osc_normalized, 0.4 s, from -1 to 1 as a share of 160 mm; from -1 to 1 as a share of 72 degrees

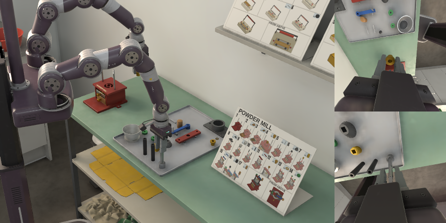R 486 -253 952, -1 0 -100, 32 -95 0, 26. L 495 109 1158, 0 0 -100, -100 -1 0, 26. Base. Camera -103 -2015 2276, 28 80 -52, 94 -33 0

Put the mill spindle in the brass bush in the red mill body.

[0.003, 0.000, -0.004, 0.000, 0.000, 0.000, 0.99, 0.000, 0.000, 0.000, 0.000, 0.000, 0.000, 1.00, 0.000, 0.000, 0.000]
